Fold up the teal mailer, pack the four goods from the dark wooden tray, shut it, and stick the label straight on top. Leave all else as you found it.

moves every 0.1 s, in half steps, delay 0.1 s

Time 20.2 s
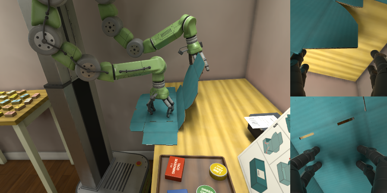C526 R503626454500600500410500544075t518455646i518546646m482546647r482454646e431549429 L567588503527596496488507599126t519574647i518426647m482426647r482574647e477552516

Rr500503501 L577550489499500489500
L574554489501500490500
L566558487
R493510496 L554556488
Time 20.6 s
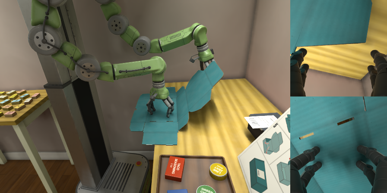C526 R503626454500600500410500544075t518455646i518545646m482546646r482454647e431549429 L584599501532595496488508599126t519574647i518427647m482426647r482574647e486550514

R495500496 L538544492i500499499
R496490492i500502501 L522526495
R496484471r500503500e492488494 L508510496i500499500e510496498
R492482444i500498500r500499500 Le503498500
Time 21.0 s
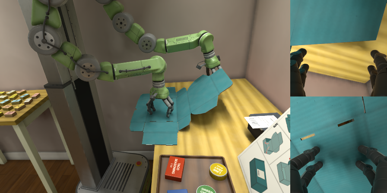C526 R503625453500600500410500544077t518455646i518548647m482545647r482457647e431549429 L591608500533594496489508599126t519574647i518426646m482426647r482574647e494546513

R483490418500502500500 L496498499
R480496402m500501500r500498500 Li500501500
R481500395498502499500 Li500501500
R479500394497502500500
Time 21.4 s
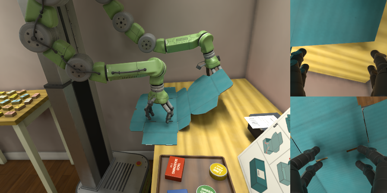C526 R500623432500600501411500545075t518455646i518546647m482545647r482456647e423547425 L591607500533594496489508599126t519574647i518426647m482426647r482574647e494546513

R480502400499502502500
R481502408
R484508432498502499500
R489516460
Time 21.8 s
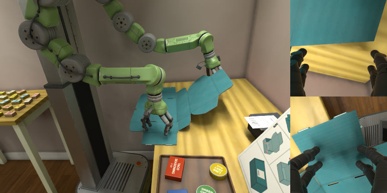C526 R496623414500600501411499546075t518455646i518546647m482546647r482455647e421547425 L591608500533594496489508599126t519574647i518426647m482426647r482574647e494546513

R490522481
R492520491
R493516496r500499500
Rr500498500
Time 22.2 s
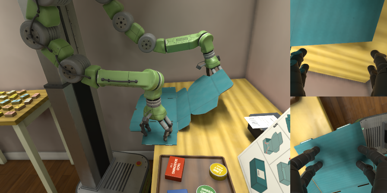C526 R495626410501600501411500546076t518455646i518547646m482546646r482456647e421548425 L591607500534594496489508599126t519574647i518426647m482426647r482574647e494546513

hold
Ri500498500r500498500
hold
Rm500499500
Ri500497501r500497501 L500498497i500499500
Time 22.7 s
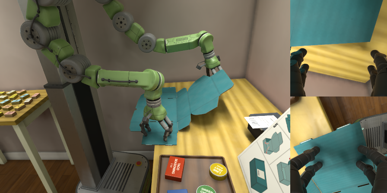C526 R495626410500600501411500546076t518455646i518547646m482546646r482455646e421548425 L591608500533594496489509599126t519574647i518426647m482426647r482574647e494546513

Rm500499501
Rr500497501 L498498496
hold
Ri500497501
hold
Rr500496501 L494488498
L484468497
Ri500496501 L470452498500502500500i500501500
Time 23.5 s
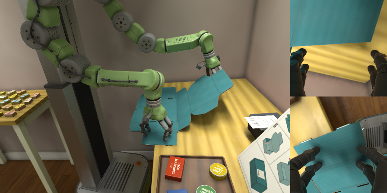C526 R495626410500600501411500546076t518455646i518546646m482545647r482455646e421548425 L591607500533594496489509599126t519574647i518426647m482426647r482574647e494546513

L455450504
L442450506
Rr500495501 L433450509502500504500
L428452508501500508500
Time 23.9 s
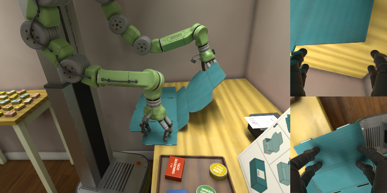C526 R495626410500600501411500546075t518455646i518546647m482545647r482455646e421548425 L582596501534594495489509599126t519574647i518427647m482426647r482574647e486550514

L428456508502500510500i500499500
Ri500496501 L425462508502500510500
L421466507501500511500
Rr500495501 L420472506503500513500i500499499
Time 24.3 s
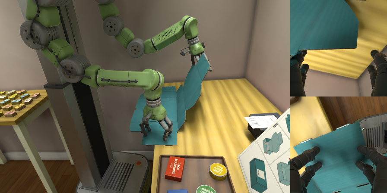C526 R495626410501600501411500546075t518455646i518546647m482545647r482455647e421548425 L564586503528596496489508599126t519574647i518426647m482426647r482574647e474553516

Rm500501500 L418476504504500514500
L418484501503500515500
L416490500503500518500
L418502499503504518500
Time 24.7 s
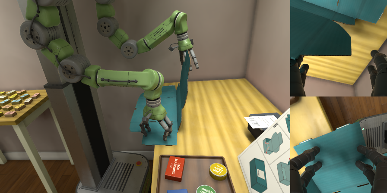C526 R495626411501600500411500546075t518455646i518546647m482545647r482455647e421548425 L546581505519598497488505599126t519574647i518426646m482426647r482574647e465553517

Rr500494501 L422518497504508517500
L427536491504512517500
L435550484504514517500
L447562482505516512500
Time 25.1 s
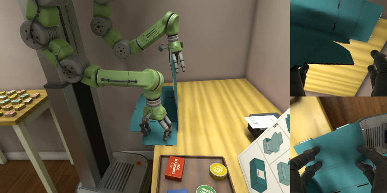C526 R495626411501600500411501546075t518455646i518545647m482545647r482455647e421548425 L532585504508600498493503600126t519574647i518426646m482426647r482574647e457553518

L461572478505516509500i500500501
L475578477502516507500
Ri500497500m500502500r500495500 L487580476502518504500
L495582478502516501500i500502501
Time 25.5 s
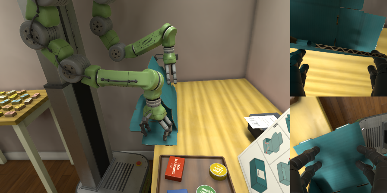C526 R495626411500600500411500546075t518455646i518545647m482545647r482454647e421548425 L522602500500600499506501600126t519574647i518424646m482426647r482574647e450558519

L497584485500512500500
L499566492i500503501
L500532494501502498500
L496516499i500506503
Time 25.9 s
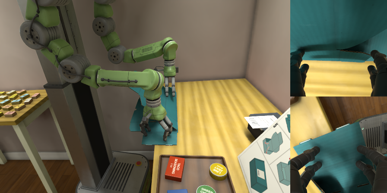C526 R495626411501600501411500546075t518455646i518545646m482545646r482454647e421548425 L522615497499600498513502599126t519574647i518422645m482426647r482574647e449560519

Ri500497501 Li500508503
Li500509503
L500502500i500510504
L500490500i500511504
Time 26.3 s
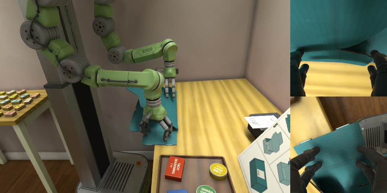C526 R495626410500600501411500546075t518455646i518545646m482545646r482454647e421548425 L522616497499600498513502599126t519574647i518421645m482426647r482574647e449560519

L502478501
L502468501i500511504
L500464503503498500500
L500458506501494498500
